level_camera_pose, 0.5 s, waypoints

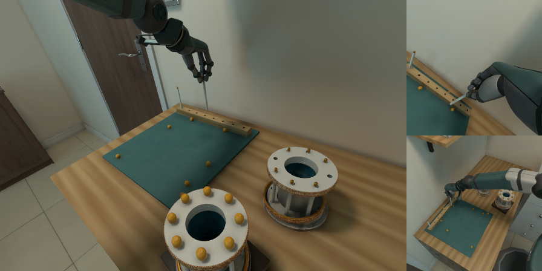R -33 209 614, 9 99 11, 66 -15 73, 0, tips 15 41 125, 21 56 125, 4 54 125. Base. Camera 425, -7 57 82, 99 13 0
R492552404509599511566485573000t500500500i500500500m500500500 B500500500

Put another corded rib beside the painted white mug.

R515543362511599508584486553000t500502500i500499500m500499500
